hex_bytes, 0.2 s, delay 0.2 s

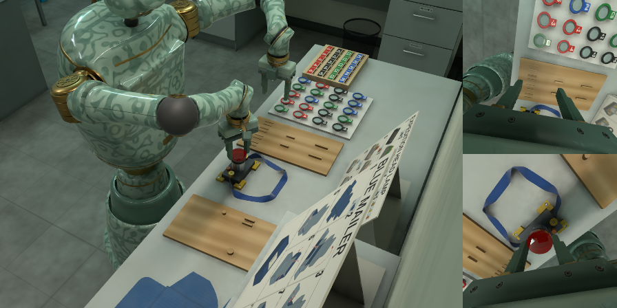R 6 962 1048, 0 100 0, -87 0 -49, 48. L 131 897 1264, 0 100 0, 86 0 -50, 68. Base. Camera 1049, -1 68 73, 100 2 0

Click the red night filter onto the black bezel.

803800837800800800A67800800800800800800623800800800
